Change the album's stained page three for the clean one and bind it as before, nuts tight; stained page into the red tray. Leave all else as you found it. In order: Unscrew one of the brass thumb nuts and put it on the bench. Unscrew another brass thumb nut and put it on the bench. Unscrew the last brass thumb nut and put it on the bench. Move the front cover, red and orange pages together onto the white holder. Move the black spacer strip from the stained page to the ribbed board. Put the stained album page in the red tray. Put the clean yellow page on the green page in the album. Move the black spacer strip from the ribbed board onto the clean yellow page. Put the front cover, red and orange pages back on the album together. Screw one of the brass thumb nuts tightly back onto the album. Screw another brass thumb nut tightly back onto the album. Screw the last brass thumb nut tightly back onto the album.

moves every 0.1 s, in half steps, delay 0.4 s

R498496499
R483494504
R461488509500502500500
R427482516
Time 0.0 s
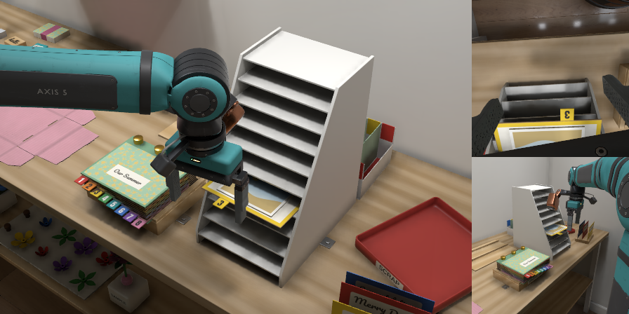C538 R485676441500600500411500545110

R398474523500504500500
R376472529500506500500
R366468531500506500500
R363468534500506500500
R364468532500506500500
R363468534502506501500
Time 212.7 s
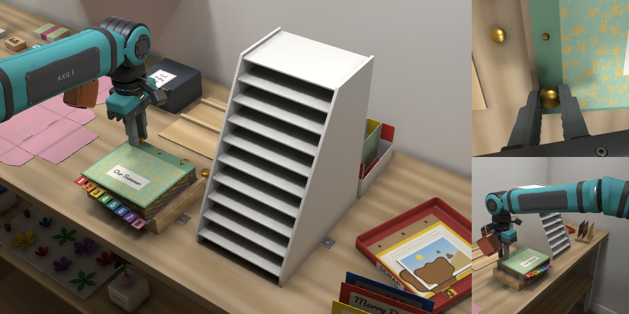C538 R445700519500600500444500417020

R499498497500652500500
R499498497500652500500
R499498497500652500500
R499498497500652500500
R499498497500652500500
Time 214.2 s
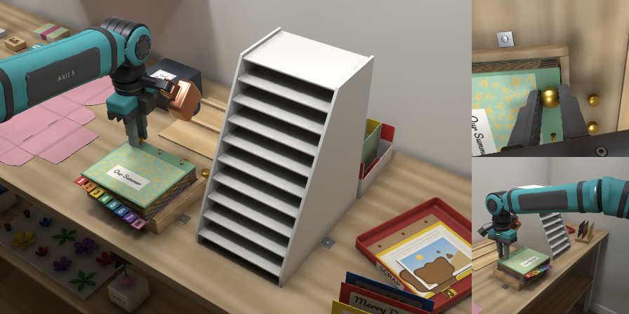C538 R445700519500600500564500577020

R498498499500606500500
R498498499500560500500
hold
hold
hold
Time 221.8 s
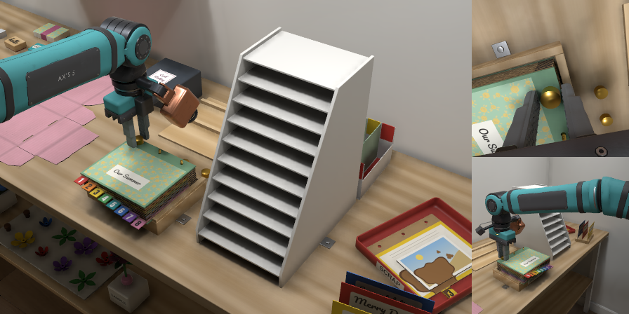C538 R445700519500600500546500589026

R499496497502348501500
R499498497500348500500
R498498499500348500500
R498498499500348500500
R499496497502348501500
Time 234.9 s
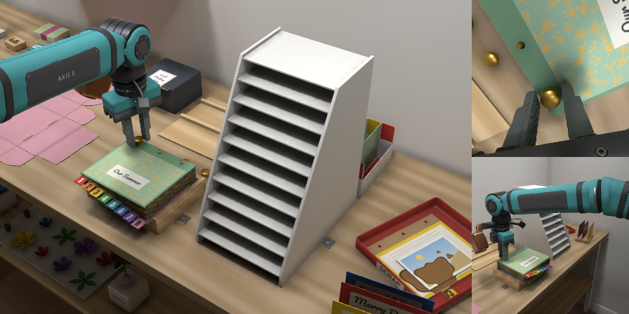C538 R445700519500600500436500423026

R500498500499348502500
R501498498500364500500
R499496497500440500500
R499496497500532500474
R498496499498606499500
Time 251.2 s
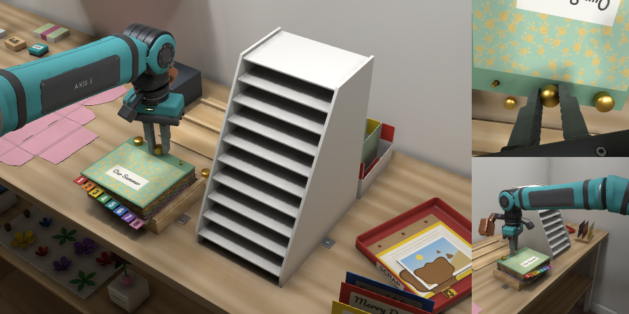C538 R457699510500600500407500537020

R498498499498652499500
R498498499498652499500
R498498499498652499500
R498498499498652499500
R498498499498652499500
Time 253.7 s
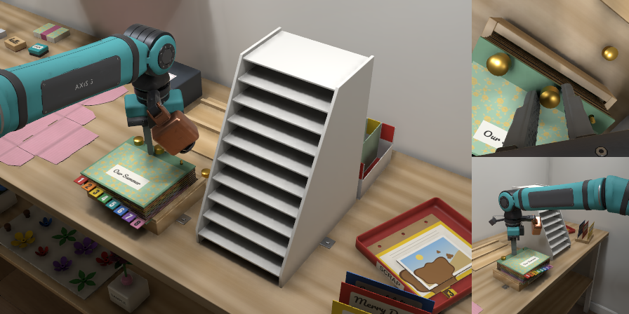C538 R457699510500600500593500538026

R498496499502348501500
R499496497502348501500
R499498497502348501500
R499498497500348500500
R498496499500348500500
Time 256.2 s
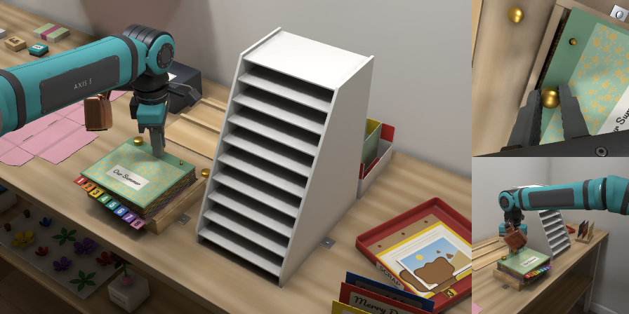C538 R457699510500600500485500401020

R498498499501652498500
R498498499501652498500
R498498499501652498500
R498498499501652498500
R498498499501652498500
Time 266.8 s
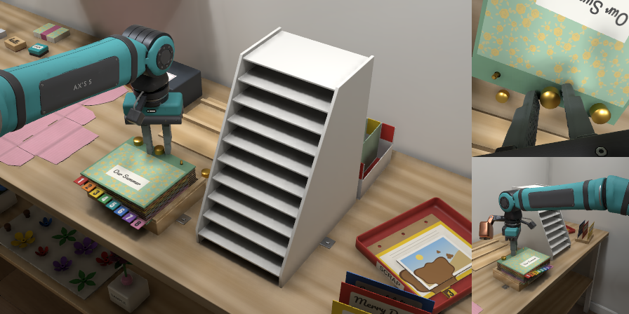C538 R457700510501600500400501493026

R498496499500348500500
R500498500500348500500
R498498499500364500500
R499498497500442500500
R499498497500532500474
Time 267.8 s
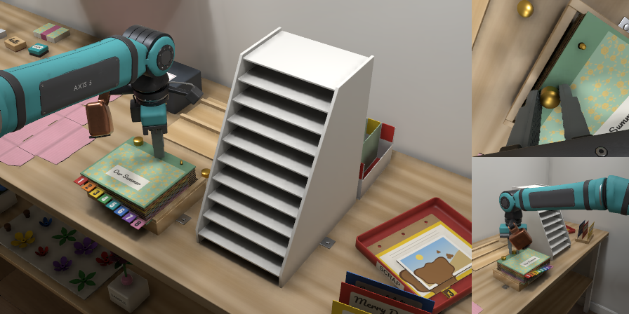C538 R457700510500600501504501400020

R498496499500652500500
R498496499500652500500
R498496499500652500500
R498496499500652500500
R499496497500652500500
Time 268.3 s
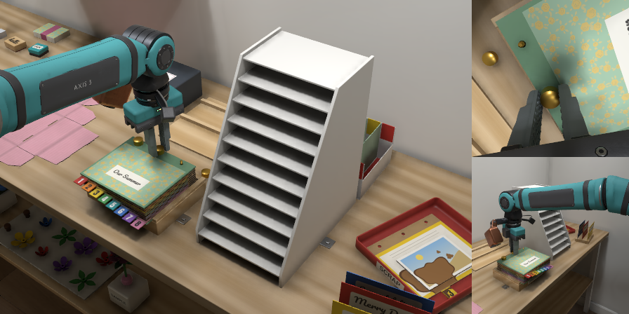C538 R457700510500600500412500453020

R499496497500652500500
R499496497501652498500
R498496499501652498500
R498496499501652498500
R498496499500652500500
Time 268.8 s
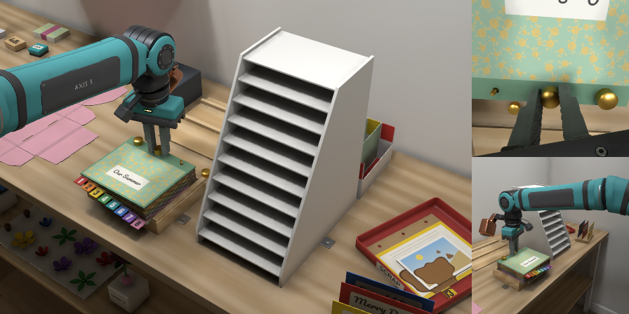C538 R457700510500600500410500544020

R498496499500652500500
R498496499500652500500
R499496497498652499500
R499496497498652499500
R499496497498652499500
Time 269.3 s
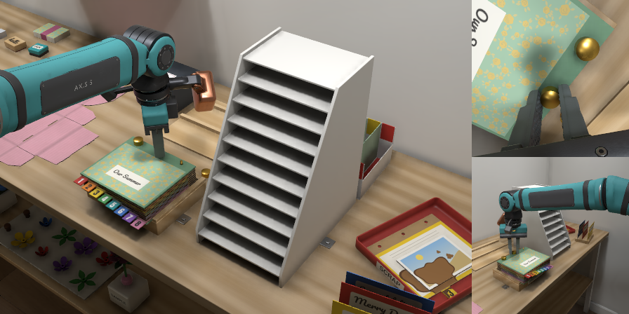C538 R457700510500600500493500600020

R498496499500652500500
R498496499500652500500
R498496499500652500500
R498496499500644500500
R499496497500606500500
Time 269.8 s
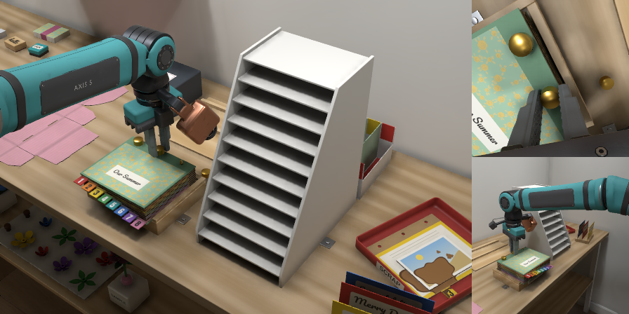C538 R457700510500600500588500547020

R499496497500560500500
hold
hold
hold
hold
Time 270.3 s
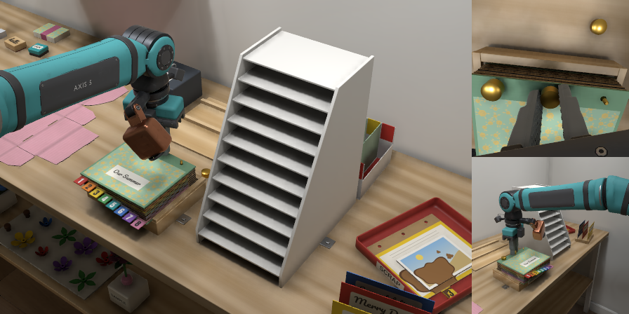C538 R457700510500600500594500467020

R498496499500454500510
R498496499500408500506
R498496499500368500500
R498498499500354500500
R498498499500350500500
R499498497500348500500
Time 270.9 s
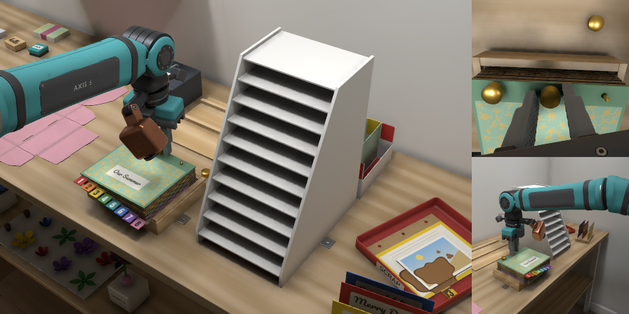C538 R457700510500600500598500479029

R499498497500348500500
R499498497501348498500
R498498499501348498500
R498498499501348498500
R498496499500348500500
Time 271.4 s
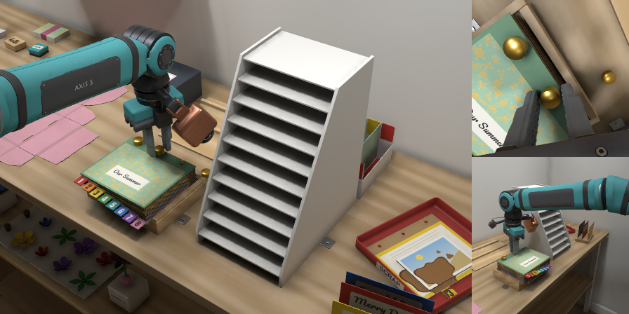C538 R457700510500600500569500572026

R498496499500348500500
R498496499502348501500
R499498497502348501500
R499498497502348501500
R499498497500348500500
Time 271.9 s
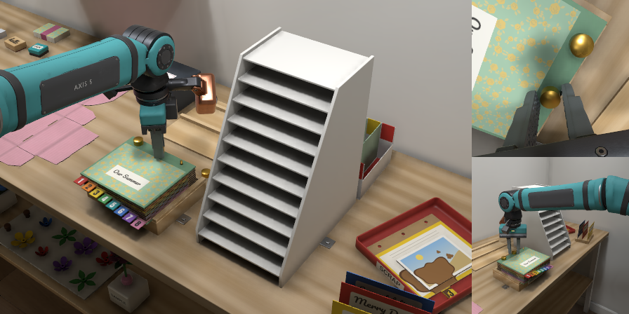C538 R457700510500600500483500598026

R498498499500348500500
R498496499500348500500
R500496500500348500500
R500496500500348500500
R500498500499348502500
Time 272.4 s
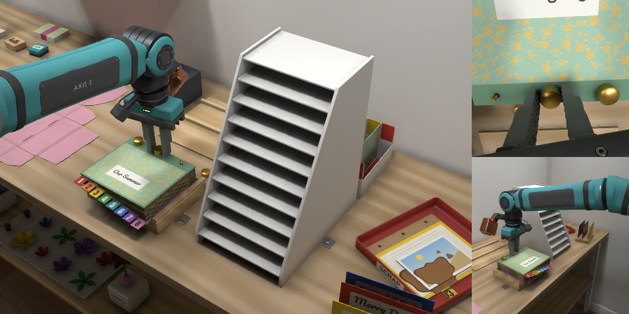C538 R457700510500600500403500524026

R498498499499348502500
R499498497499348502500
R499498497500348500500
R499496497500348500500
R498498499500364500500
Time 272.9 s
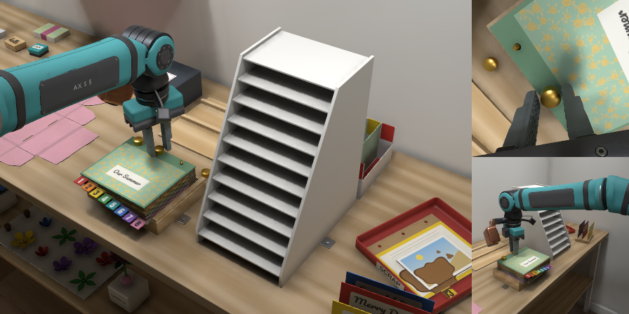C538 R457700510500600500423500436026

R498496499500440500500
R498498499500532500474
R498498499500606500500
R498498499500640500500
R498498499500650500500
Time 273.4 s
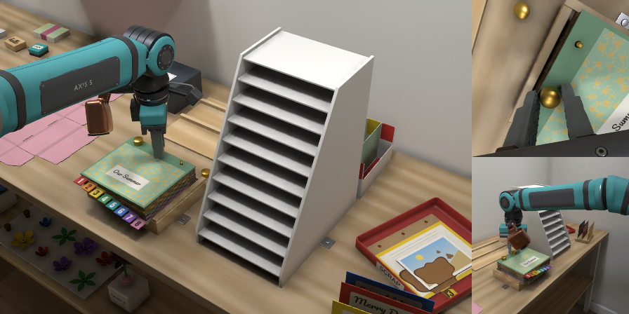C538 R457700510500600500514500401026

R498498499500652500500
R498498499500652500500
R498498499500652500500
R498498499500652500500
R498498499500652500500
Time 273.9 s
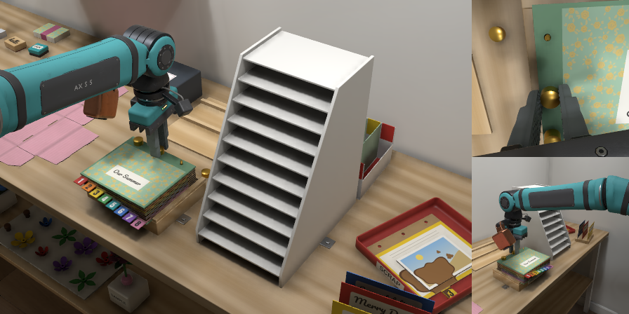C538 R457700510500600500447500415020

R498498499500652500500
R498498499500652500500
R498498499500652500500
R498498499500652500500
R498498499501652498500
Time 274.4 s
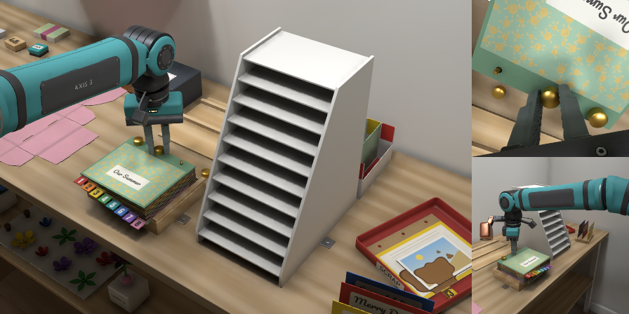C538 R457700510500600500400500504020

R500498500501652498500
R500498500498652499500
R501498498498652499500
R499498497498652499500
R499498497498652499500
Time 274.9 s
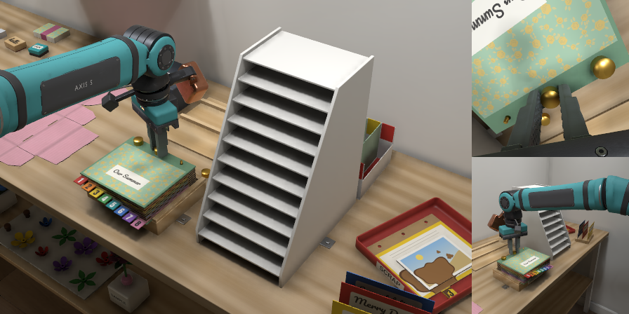C538 R457700510500600500453500588020

R499498497498652499500
R499498497498652499500
R499498497498652499500
R499498497498652499500
R499498497500652500500
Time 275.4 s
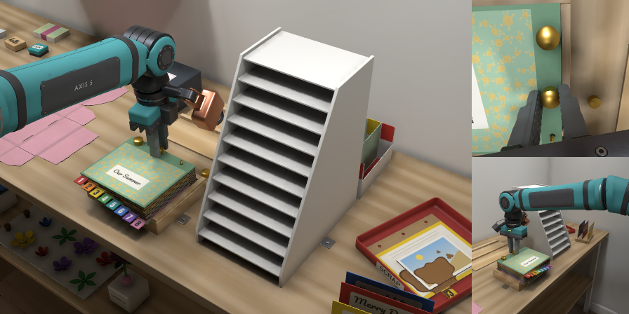C538 R457700510500600500553500585020

R499498497500644500500
R499498497500606500500
hold
hold
R499498497500506500500
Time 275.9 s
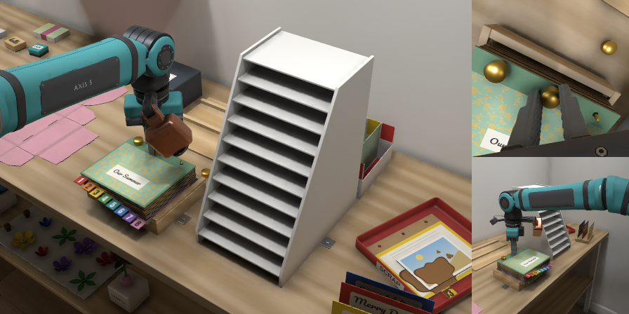C538 R457700510500600500600500497020

hold
hold
hold
R499498497500452500510
R499498497500406500506
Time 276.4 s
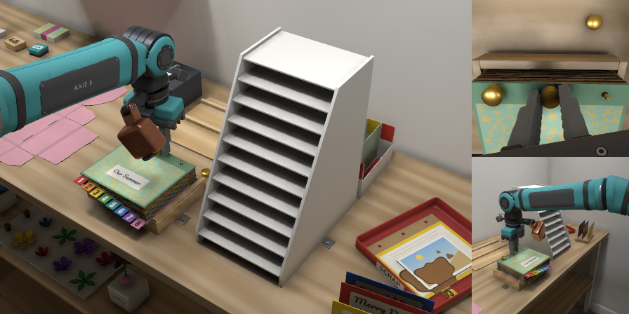C538 R457700510500600500592500461020

R498496499500366500500
R498496499500352500500
R498496499500350500500
R498498499500348500500
R498498499500348500500
R498498499501348498500
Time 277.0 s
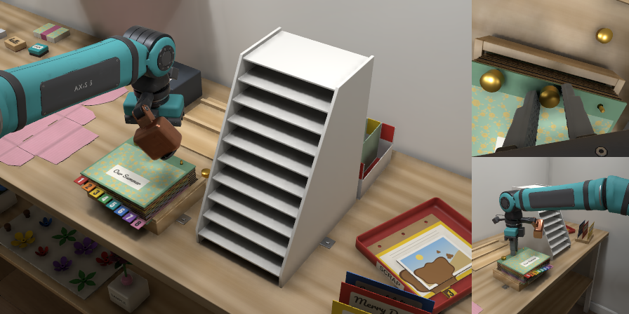C538 R457700510500600500600500508026

R499498497501348498500
R499496497501348498500
R499496497500348500500
R498496499500348500500
R498498499500348500500
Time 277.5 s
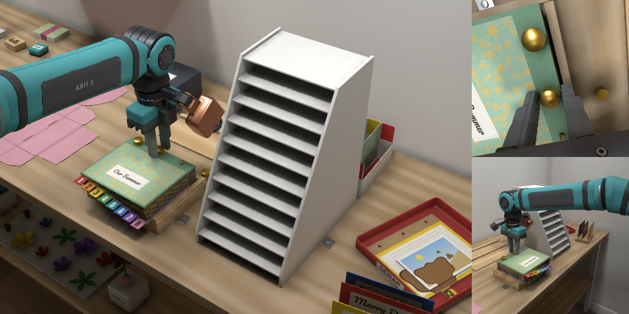C538 R457700510500600500553500585026

R498498499502348501500
R498498499502348501500
R499496497501348503500
R499496497500348500500
R499496497500348500500
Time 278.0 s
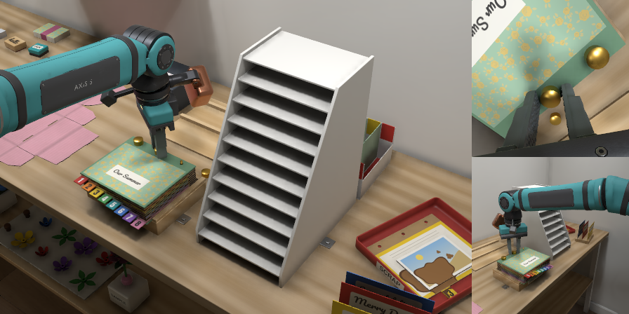C538 R457700510500600500453501588026

R498498499500348500500
R498498499500348500500
R498498499500348500500
R498498499500348500500
R498496499499348502500
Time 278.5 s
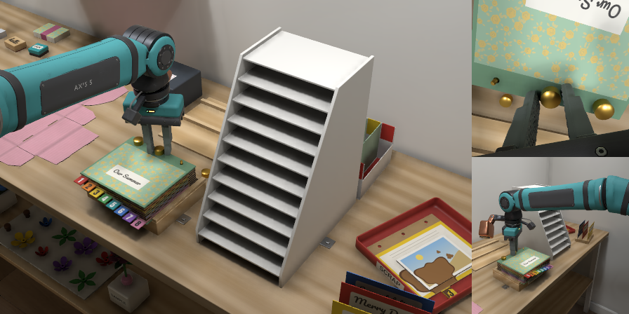C538 R457700510500600500400500503026

R498498499499348502500
R500498500499348502500
R501498498500364500500
R499496497500442500500
R499496497498532499474
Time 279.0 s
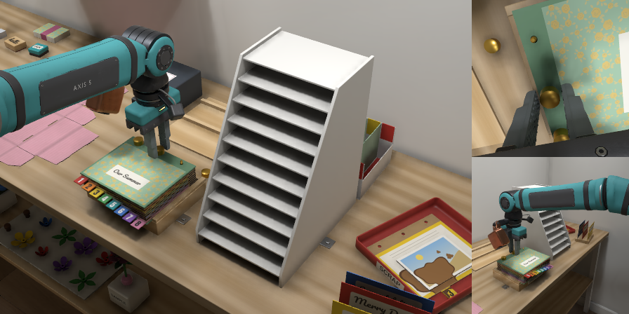C538 R457700510501600500447501415026

R498496499498606499500
R498498499500640500500
R498498499501650498500
R498498499501652498500
R498498499501652498500
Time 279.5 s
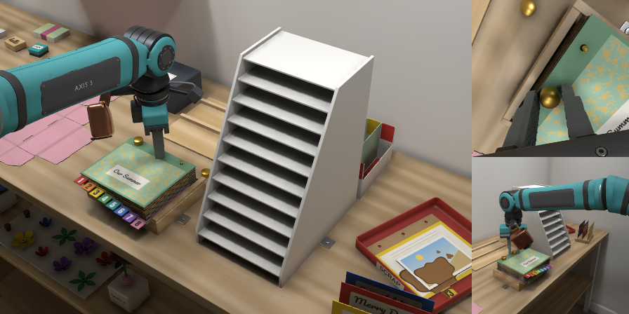C538 R457700510500600500511500401023

R498498499500652500500
R498498499500652500500
R498498499501652498500
R498498499501652498500
R498498499501652498500
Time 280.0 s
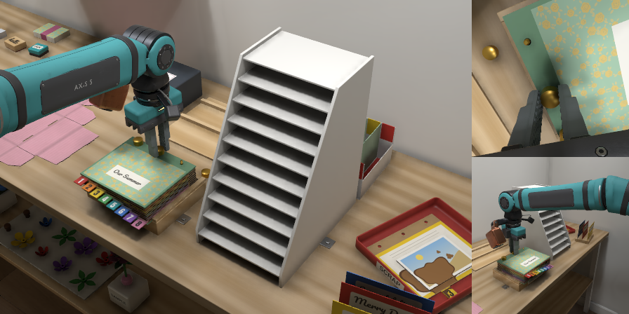C538 R457700510500600500423500436019

R498498499501652498500
R498498499501652498500
R499498497501652498500
R499498497499652497500
R499498497498652499500
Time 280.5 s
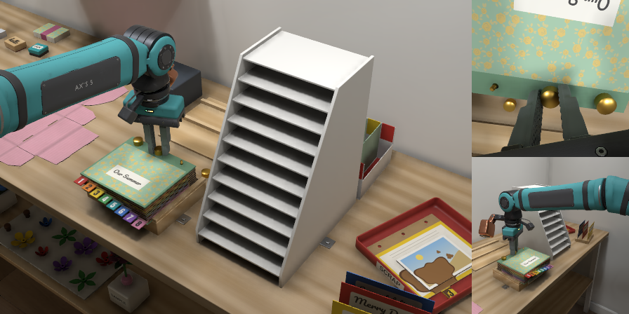C538 R457700510500600500410500544019

R498498499498652499500
R498498499498652499500
R498498499498652499500
R498498499498652499500
R499498497500652500500
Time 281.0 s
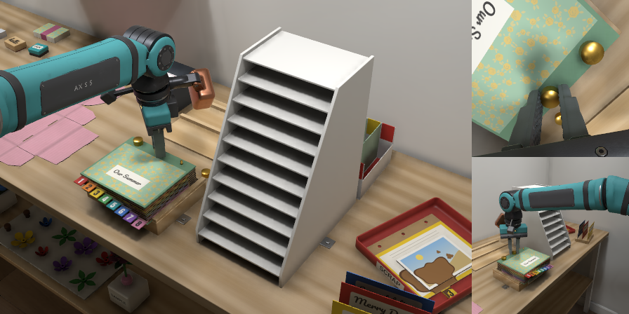C538 R457700510500600500483500599019

R499498497500652500500
R499498497500652500500
R499498497500652500500
R498498499500644500500
R498498499500606500500
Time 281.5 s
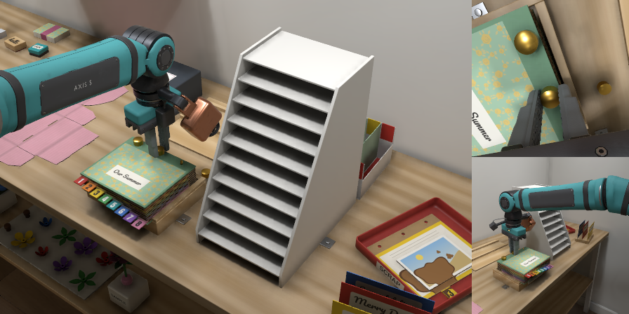C538 R457700510500600500577500564019

hold
R498498499500524500500
hold
hold
hold
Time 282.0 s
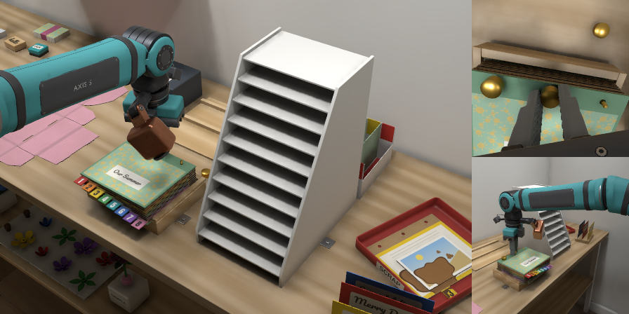C538 R457700510500600500594500466019

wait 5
R498498499500452500510
R498498499500406500507
R498498499500366500500
R498498499500352500500
R498498499500350500500
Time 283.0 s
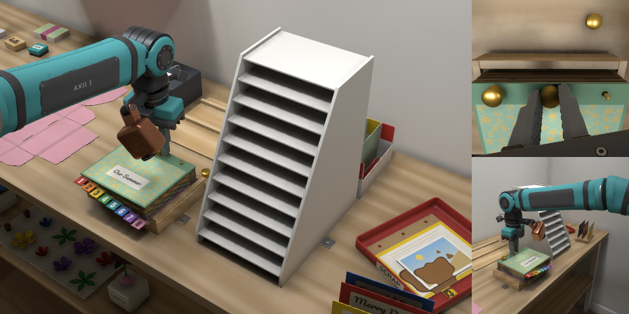C538 R457700510500600500592500461019

R498498499500348500500
R499498497500348500500
R499496497500348500500
R499496497500348500500
R498496499500348500500
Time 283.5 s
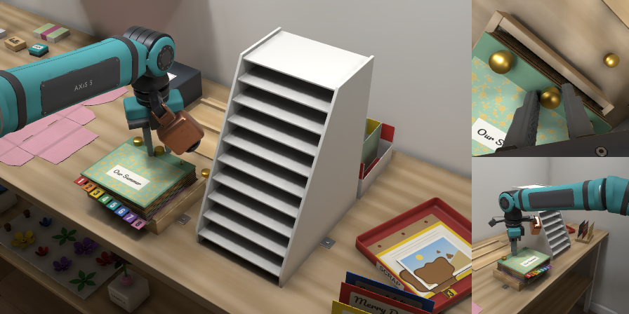C538 R457700510500600500592500538026

R498498499502348501500
R496498498502348501500
R499498497502348501500
R499496497502348501500
R498496499500348500500
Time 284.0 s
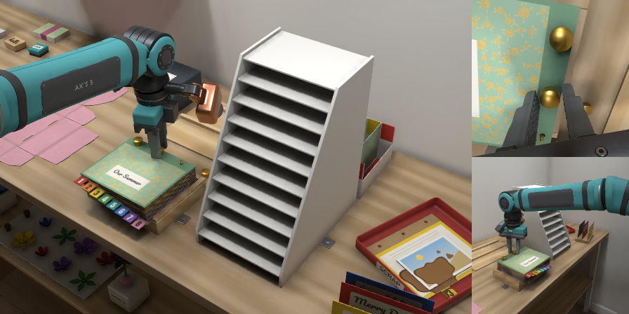C538 R457700510500600499514501599026

R498498499500348500500
R498498499500348500500
R499498497502348501500
R499496497502348501500
R499496497502348501500
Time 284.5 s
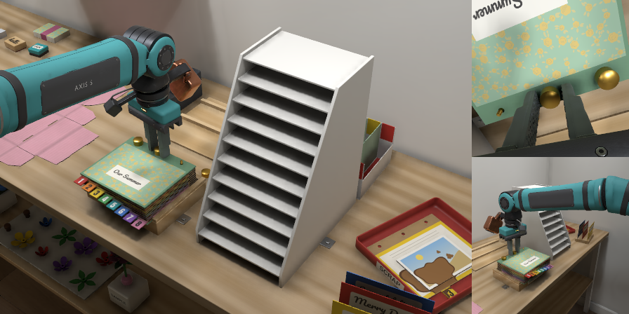C538 R457700510500600500421500561026

R498496499500348500500
R498498499500348500500
R498498499498348499500
R498498499500348500500
R498498499498348499500
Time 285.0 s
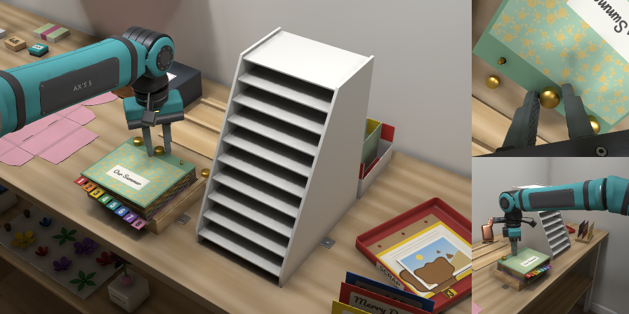C538 R457700510500600500407501462026

R500498500499348502500
R500498500498350499500
R500496500500364500500
R499496497500442500500
R497496497500532500474
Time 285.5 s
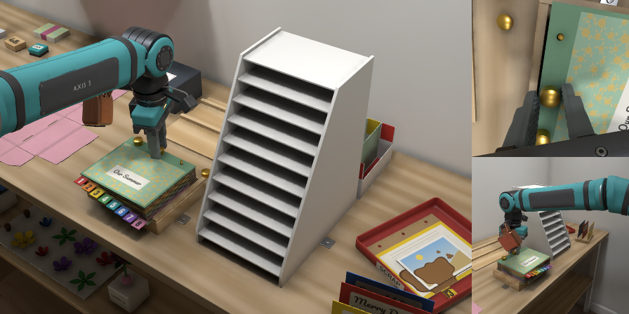C538 R457700510500600501497501400026

R499498497498606499500
R498498499500640500500
R498498499500650500500
R498498499500652500500
R498498499500652500500
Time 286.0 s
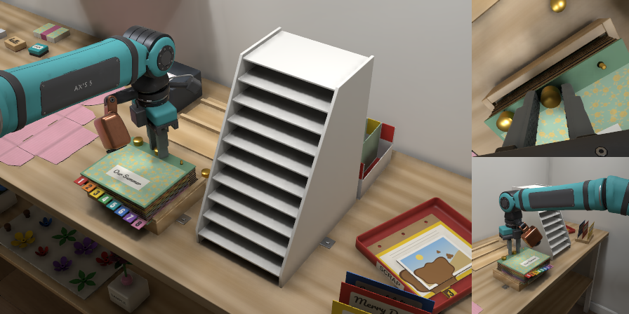C538 R457700510500600500551500414020

R498498499500652500500
R498498499500652500500
R498498499500652500500
R498498499500652500500
R498498499501652498500
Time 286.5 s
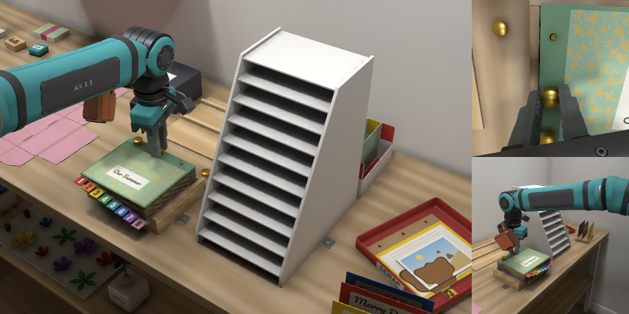C538 R457700510500600500455500410019

R498498499501652498500
R498498499501652498500
R498498499501652498500
R498498499501652498500
R498498499500652500500
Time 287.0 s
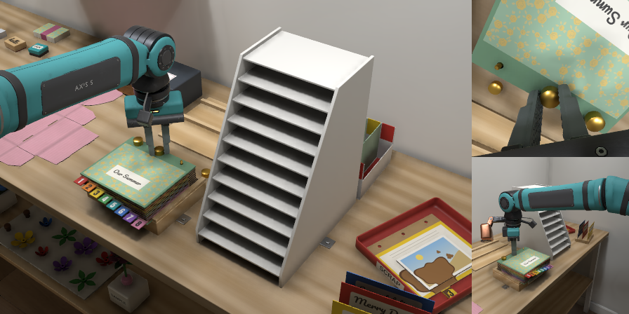C538 R457700510500600500400500494019

R498498499498652499500
R498498499498652499500
R498498499498652499500
R498498499498652499500
R498498499498652499500
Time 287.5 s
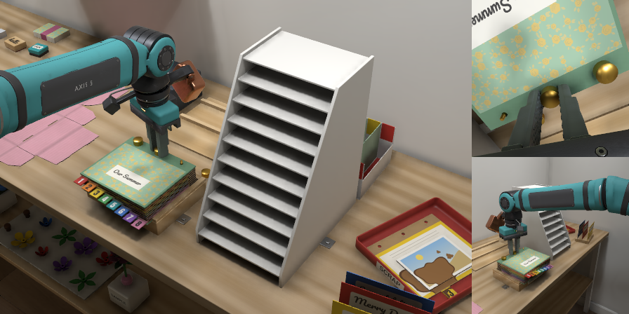C538 R457700510500600500453500588019

R498498499498652499500
R498498499500652500500
R498498499500652500500
R498498499500652500500
R498498499500652500500
